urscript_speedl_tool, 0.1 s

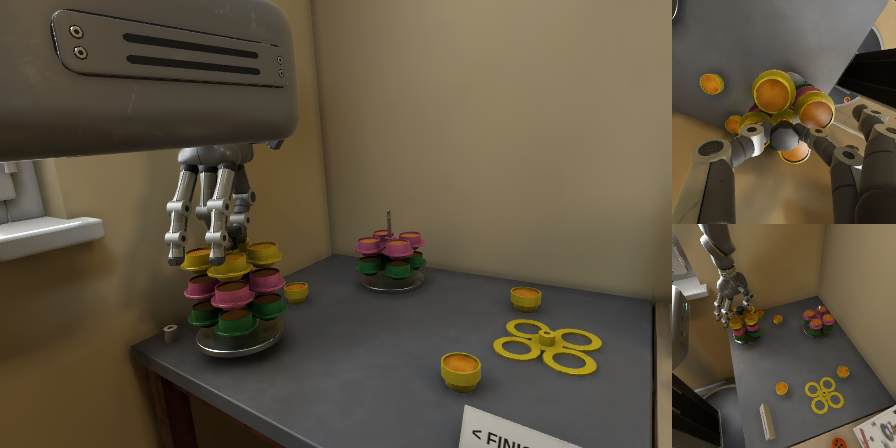R -174 135 600, 0 100 0, -24 0 -97, 21, tips 0 -25 175, 30 94 176, 0 20 177, -30 96 176. Camera 324, -2 22 98, 100 8 0

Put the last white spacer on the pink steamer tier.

speedl(in_tool([0.086, -0.010, -0.004, 0.00, 0.00, 0.00]), a=5)
rq_move(244)
set_thumb([0.000, 0.000, 0.000])
set_index([0.000, 0.000, 0.000])
set_middle([0.000, 0.000, 0.000])
set_ring([0.000, 0.000, 0.000])
